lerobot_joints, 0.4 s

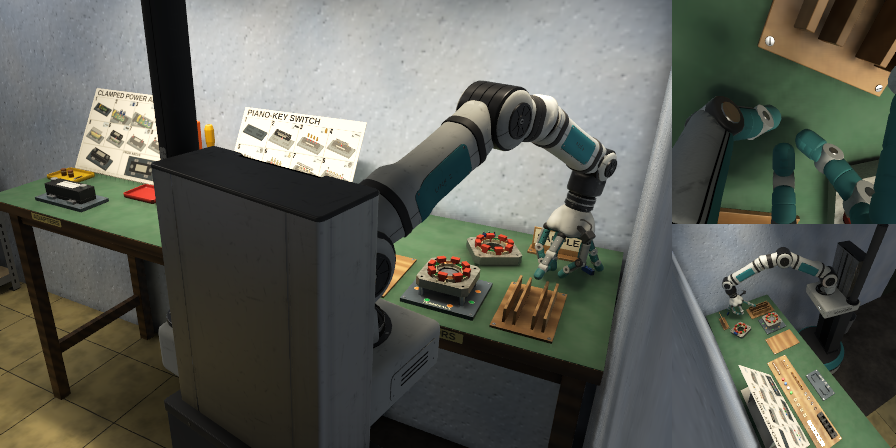R joints 12 57 61 5 72 -84, 703 -112 37, -15 11 -98, 35 94 6, 19, tips 0 -18 147, 111 -36 131, 10 14 147, -11 14 146, -109 -36 133. Torso joints 630. Base. Camera -499 -435 644, 72 57 -40, 63 -78 0
{"j1.pos": 11.8, "j2.pos": 56.6, "j3.pos": 61.0, "j4.pos": 5.0, "j5.pos": 72.1, "j6.pos": -83.7, "grip.pos": 12, "thumb_x.pos": 0.0, "thumb_y.pos": -17.7, "thumb_z.pos": 146.8, "index_x.pos": 111.3, "index_y.pos": -36.0, "index_z.pos": 130.7, "middle_x.pos": 10.1, "middle_y.pos": 14.4, "middle_z.pos": 146.8, "ring_x.pos": -10.5, "ring_y.pos": 14.1, "ring_z.pos": 146.3, "little_x.pos": -109.0, "little_y.pos": -35.8, "little_z.pos": 132.6, "t1.pos": 629.8, "forward.pos": 0.0, "left.pos": 0.0, "turn_left.pos": 0.0}

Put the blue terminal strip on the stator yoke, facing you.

{"j1.pos": 12.3, "j2.pos": 54.6, "j3.pos": 61.0, "j4.pos": 6.8, "j5.pos": 73.0, "j6.pos": -72.7, "grip.pos": 25, "thumb_x.pos": 0.0, "thumb_y.pos": -28.2, "thumb_z.pos": 146.8, "index_x.pos": 113.3, "index_y.pos": -37.0, "index_z.pos": 128.7, "middle_x.pos": 16.7, "middle_y.pos": 23.1, "middle_z.pos": 146.7, "ring_x.pos": -16.1, "ring_y.pos": 22.8, "ring_z.pos": 146.3, "little_x.pos": -112.6, "little_y.pos": -37.0, "little_z.pos": 128.9, "t1.pos": 629.7, "forward.pos": 0.0, "left.pos": 0.0, "turn_left.pos": 0.0}
